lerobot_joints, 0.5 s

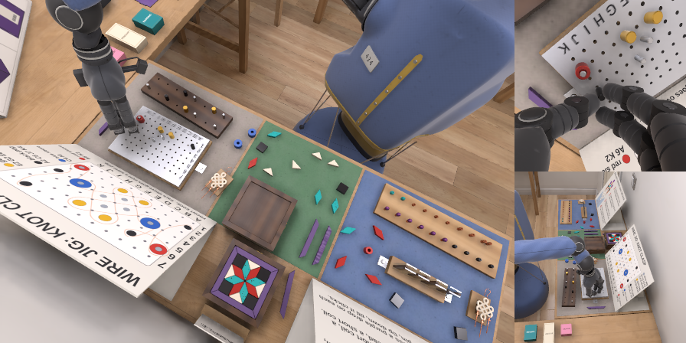R joints 133 33 -124 97 -61 30 73, 846 -173 58, 18 19 -97, 12 97 21, 0, tips 0 -11 176, 15 12 179, -15 5 177. Torso joints 325. Base. Camera 757 255 634, -22 -26 -94, -86 50 6
{"j1.pos": 133.0, "j2.pos": 33.1, "j3.pos": -124.5, "j4.pos": 96.8, "j5.pos": -61.1, "j6.pos": 29.7, "j7.pos": 73.2, "grip.pos": 0, "thumb_x.pos": 0.0, "thumb_y.pos": -11.4, "thumb_z.pos": 176.4, "index_x.pos": 15.2, "index_y.pos": 11.9, "index_z.pos": 178.6, "middle_x.pos": -15.2, "middle_y.pos": 5.4, "middle_z.pos": 176.6, "t1.pos": 324.7, "forward.pos": 0.0, "left.pos": 0.0, "turn_left.pos": 0.0}

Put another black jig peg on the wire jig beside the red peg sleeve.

{"j1.pos": 132.7, "j2.pos": 33.2, "j3.pos": -124.4, "j4.pos": 97.0, "j5.pos": -61.0, "j6.pos": 29.4, "j7.pos": 73.4, "grip.pos": 0, "thumb_x.pos": 0.0, "thumb_y.pos": -7.6, "thumb_z.pos": 174.7, "index_x.pos": 15.2, "index_y.pos": 5.9, "index_z.pos": 176.6, "middle_x.pos": -15.2, "middle_y.pos": 5.3, "middle_z.pos": 176.6, "t1.pos": 324.6, "forward.pos": -0.1, "left.pos": 0.0, "turn_left.pos": 0.0}
